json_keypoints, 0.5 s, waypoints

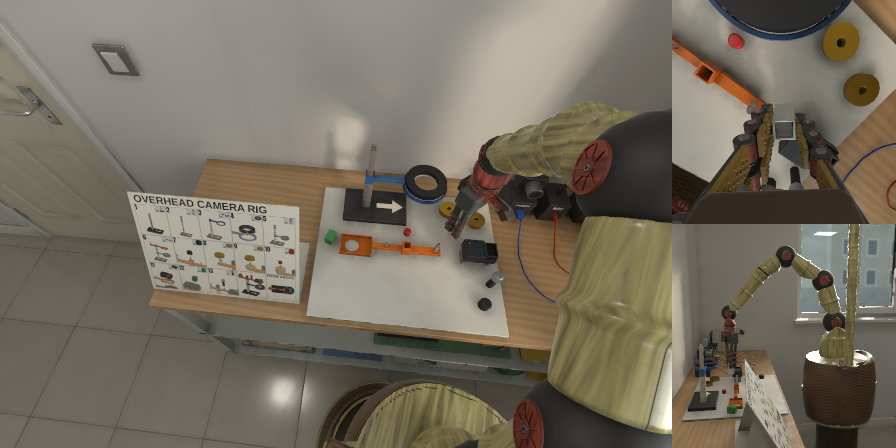R 591 74 951, 0 0 -100, 82 -57 0, 24. Camera 42 217 1729, 48 19 -86, 36 -93 0
{"arm": {"points": [590.6, 73.6, 1070.9, 573.1, 86.2, 950.9, 609.1, 61.0, 951.0]}}

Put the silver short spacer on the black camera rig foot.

{"arm": {"points": [610.8, 181.9, 1219.4, 601.0, 195.0, 1099.5, 620.2, 169.2, 1099.4]}}
